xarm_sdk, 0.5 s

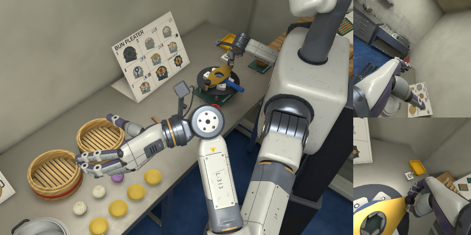R 334 -565 132, 1 0 -100, 23 -97 1, 22, tips 14 26 124, 24 63 125, 6 64 126, -10 43 56, -22 42 51. L 439 474 667, 97 -4 -22, -3 -100 4, 96, tips 15 12 123, 21 -106 124, 4 -106 125, -13 -107 122, -28 -104 102. Base. Camera 158 839 1220, 20 -64 -74, -94 -35 4
right.set_servo_cartesian([334.4, -565.0, 132.1, 179.7, -0.3, 13.1])
right.set_gripper_position(198)
right.move_thumb(14.4, 26.4, 124.3)
right.move_index(23.8, 63.2, 125.3)
right.move_middle(6.1, 64.3, 125.6)
right.move_ring(-9.8, 43.1, 55.9)
right.move_little(-22.1, 42.2, 50.9)
left.set_servo_cartesian([439.0, 473.5, 666.5, 169.5, -77.1, 8.6])
left.set_gripper_position(850)
left.move_thumb(15.0, 12.0, 123.1)
left.move_index(21.1, -105.6, 124.2)
left.move_middle(4.0, -106.2, 125.3)
left.move_ring(-12.6, -106.9, 121.5)
left.move_little(-28.2, -104.4, 102.2)
base.move(0.0, 0.0, 0.0)

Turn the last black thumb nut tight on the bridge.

right.set_servo_cartesian([334.1, -564.5, 131.5, 180.0, 0.1, 60.2])
right.set_gripper_position(317)
right.move_thumb(15.0, 20.8, 124.5)
right.move_index(23.9, 72.0, 125.3)
right.move_middle(6.0, 71.1, 125.6)
right.move_ring(-9.8, 42.1, 59.9)
right.move_little(-21.1, 40.2, 55.9)
left.set_servo_cartesian([438.2, 474.0, 666.6, 169.5, -77.1, 8.7])
base.move(0.1, 0.2, 0.0)
